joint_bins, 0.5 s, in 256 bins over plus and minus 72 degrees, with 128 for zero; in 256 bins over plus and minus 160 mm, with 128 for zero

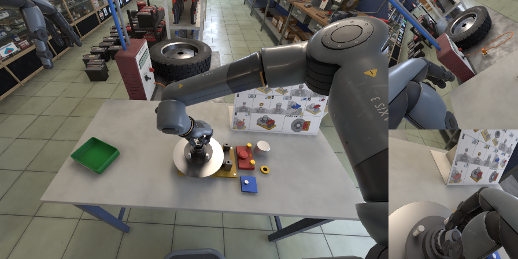R joints 103 32 -104 93 -100 88 -42, 494 -29 989, -1 2 -100, 54 -84 -2, 15, tips 16 32 123, 25 61 124, 6 65 124, -14 43 56. L joints 50 81 -10 119 81 -97 45, 529 297 1316, 0 0 -100, -100 0 0, 96, tips 17 13 122, 29 -106 123, 6 -107 125, -18 -107 121. Torso joints 727. Head -2 49. Camera 127 -1 1479, 66 -3 -75, -4 -100 0

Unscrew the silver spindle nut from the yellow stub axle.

133 158 120 161 93 71 59 1 128 128 128 128 128 128 128 128 128 128 128 128 128 128 128 128 128 128 128 255 128 128 128 128 128 128 128 128 128 128 128 128 128 128 128
